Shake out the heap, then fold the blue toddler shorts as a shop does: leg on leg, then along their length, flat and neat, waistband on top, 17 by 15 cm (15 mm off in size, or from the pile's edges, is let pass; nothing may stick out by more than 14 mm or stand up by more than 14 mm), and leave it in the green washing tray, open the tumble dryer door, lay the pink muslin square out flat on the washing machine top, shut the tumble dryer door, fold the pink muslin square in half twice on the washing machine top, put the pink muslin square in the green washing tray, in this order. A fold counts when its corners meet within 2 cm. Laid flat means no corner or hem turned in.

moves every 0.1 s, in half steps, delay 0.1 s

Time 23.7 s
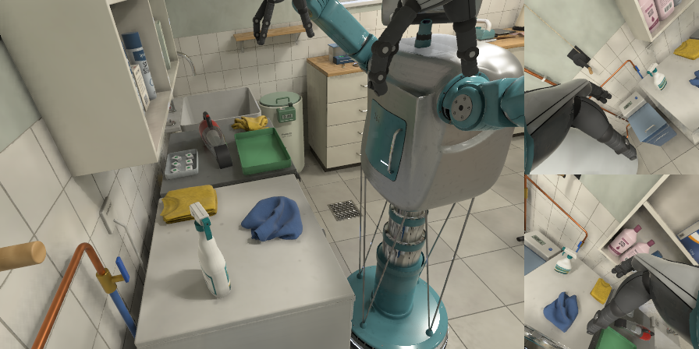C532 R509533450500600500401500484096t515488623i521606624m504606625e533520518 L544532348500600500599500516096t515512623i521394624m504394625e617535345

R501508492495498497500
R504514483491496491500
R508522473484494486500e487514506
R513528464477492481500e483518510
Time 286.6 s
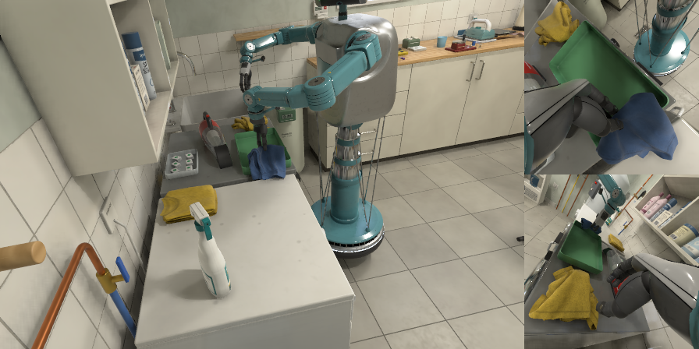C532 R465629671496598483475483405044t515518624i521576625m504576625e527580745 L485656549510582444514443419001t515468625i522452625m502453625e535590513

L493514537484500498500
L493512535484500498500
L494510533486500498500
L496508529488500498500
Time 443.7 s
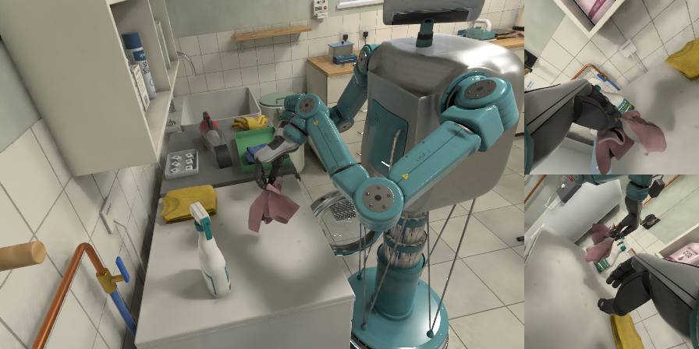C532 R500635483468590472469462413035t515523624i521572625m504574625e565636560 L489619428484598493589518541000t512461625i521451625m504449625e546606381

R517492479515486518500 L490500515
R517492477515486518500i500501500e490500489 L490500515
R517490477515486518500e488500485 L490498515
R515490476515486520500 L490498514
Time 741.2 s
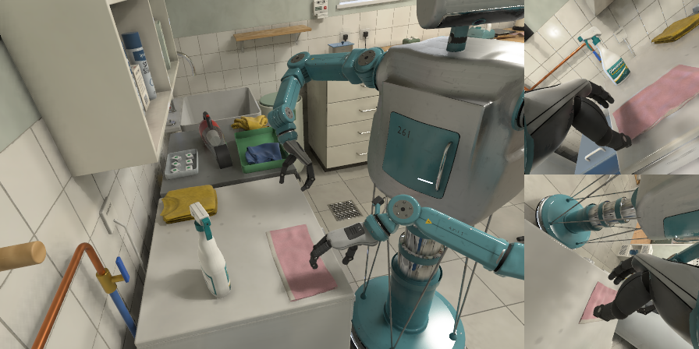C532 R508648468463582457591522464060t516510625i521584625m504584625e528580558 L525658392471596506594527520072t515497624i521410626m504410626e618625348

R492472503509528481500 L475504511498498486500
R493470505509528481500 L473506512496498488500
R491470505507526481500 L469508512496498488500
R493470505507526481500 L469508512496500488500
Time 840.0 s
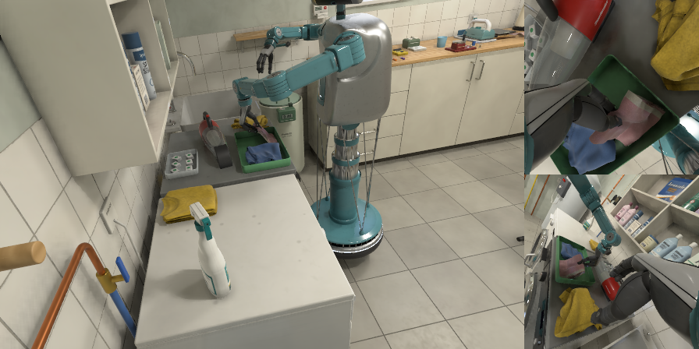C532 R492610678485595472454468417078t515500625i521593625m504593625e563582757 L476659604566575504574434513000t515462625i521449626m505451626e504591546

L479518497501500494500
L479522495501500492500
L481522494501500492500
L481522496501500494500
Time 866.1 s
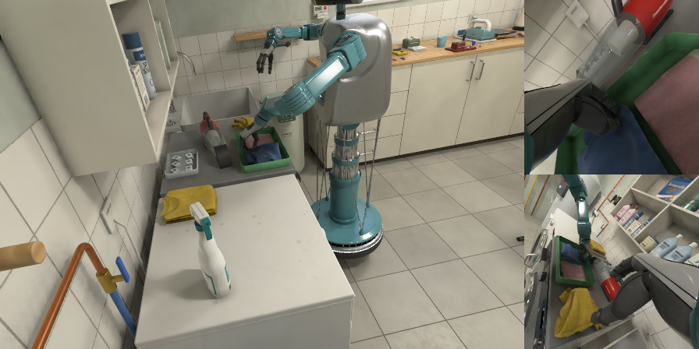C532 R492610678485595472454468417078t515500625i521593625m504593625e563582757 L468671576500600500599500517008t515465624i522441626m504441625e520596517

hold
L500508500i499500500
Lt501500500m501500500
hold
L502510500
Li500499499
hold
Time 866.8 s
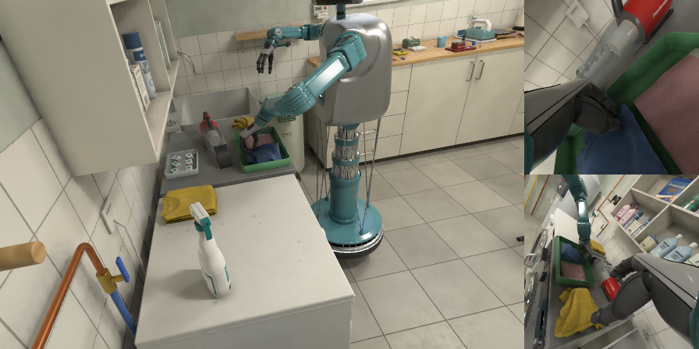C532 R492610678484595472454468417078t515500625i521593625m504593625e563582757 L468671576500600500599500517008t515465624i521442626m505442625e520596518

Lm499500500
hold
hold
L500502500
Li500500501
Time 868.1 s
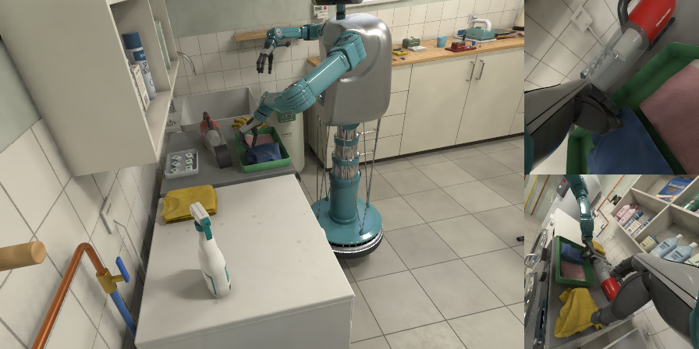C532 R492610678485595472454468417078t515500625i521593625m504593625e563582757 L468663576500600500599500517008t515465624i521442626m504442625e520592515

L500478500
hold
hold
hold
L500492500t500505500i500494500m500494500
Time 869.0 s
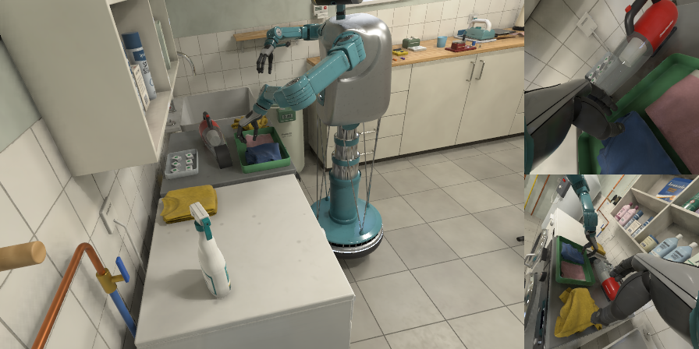C532 R492610678485595472454468417078t515500625i521593625m504593625e563581757 L468655575500600500599500517037t515479625i521426626m504428625e521588513

L514454484t500519500i500482500m500481500e513472478
L516454482502500498500t500519500i500482500m500480500
L515454480t501516500i500485500m500481499
L519456477501500496500t500516498i500485498m500484500
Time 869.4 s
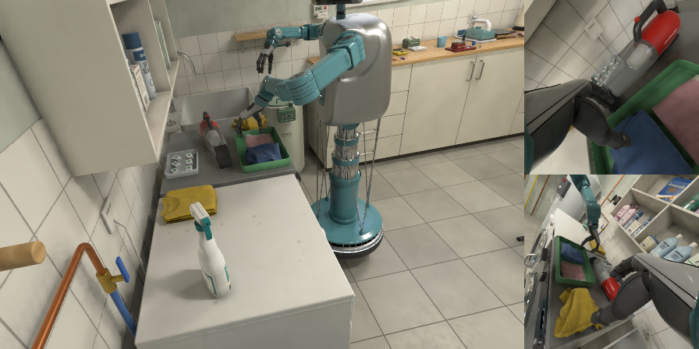C532 R492610678485595472454468417078t515500625i521593625m504593625e563581757 L472645571501600501599499517084t515502625i521404626m504404625e524583509

L521458475501500494500t500510498
L524462470501500494500
L526466468499500494500
L526468468499500494500
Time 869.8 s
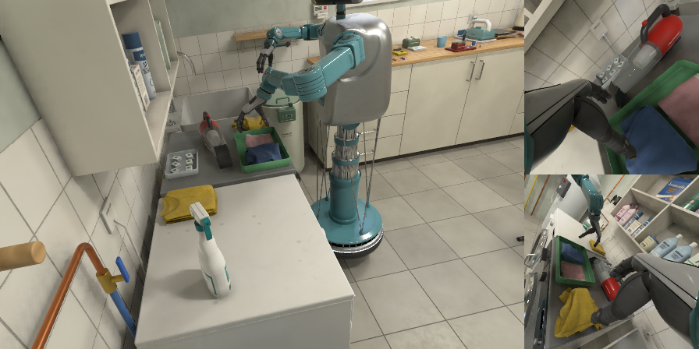C532 R492610678485595472454468417078t515500625i521593625m504593625e563581757 L477637565504600501599496517096t515512623i521395624m504394626e530578503

L526468468501500494500
L526472470
L523476473499500496500
L517482479
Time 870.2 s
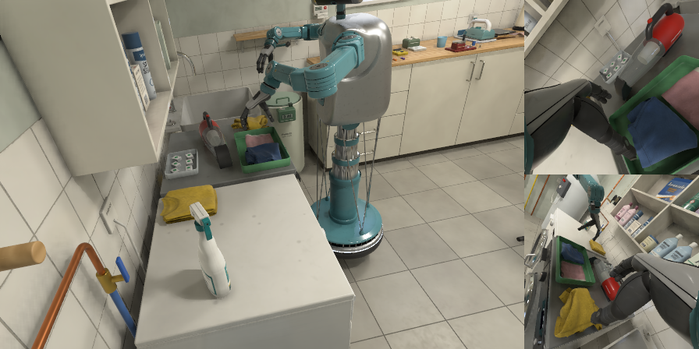C532 R492610678485595472454468417078t515500625i521593625m504593625e563581757 L482631559507600501598492517096t515512623i521394624m504394626e538575498

L510488486
L505494493500500498500
hold
hold
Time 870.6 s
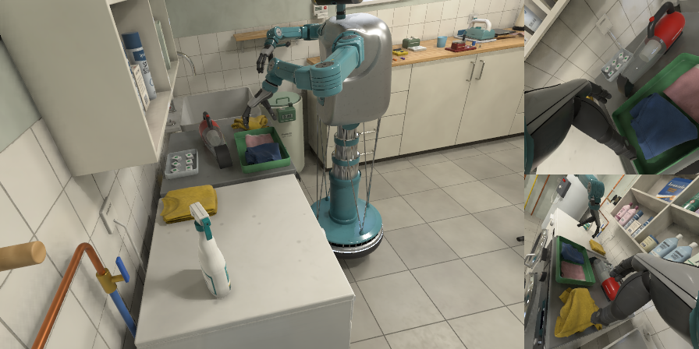C532 R492610678485595472454468417078t515500625i521593625m504593625e563581757 L484629557509600501598491516096t515512623i521394624m504394626e540574497

hold
hold
hold
hold
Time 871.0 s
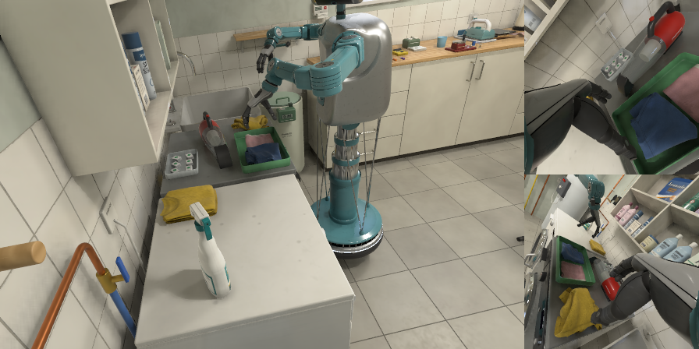C532 R492610678485595472454468417078t515500625i521593625m504593625e563581757 L484629557509600501598491516096t515512623i521394624m504394626e540574497

hold
hold
hold
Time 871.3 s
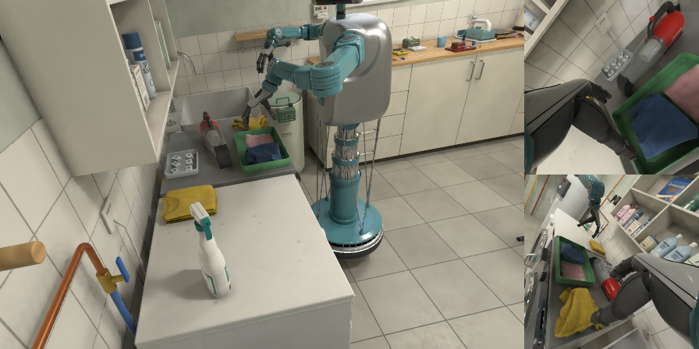C532 R492610678485595472454468417078t515500625i521593625m504593625e563581757 L484629557509600501598491517096t515512623i521394624m504394626e540574497

hold
hold
hold
hold
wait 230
done
